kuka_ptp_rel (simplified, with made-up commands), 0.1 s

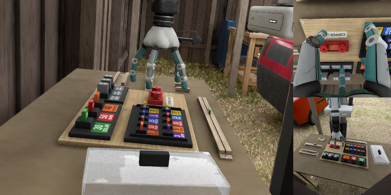R joints -15 33 124 0 23 -17, 463 110 947, 0 0 -100, 84 54 0, 126, tips 0 -73 151, 88 -28 146, 41 56 151, -41 57 151, -84 -28 147. Torso joints 814. Base. Camera 518 1090 1153, -3 -96 -26, -100 0 8

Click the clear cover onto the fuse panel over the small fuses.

GRIP(158.1)
SET_thumb({thumb_x 0.0, thumb_y -3.8, thumb_z -1.2})
SET_index({index_x 1.0, index_y 0.1, index_z -1.3})
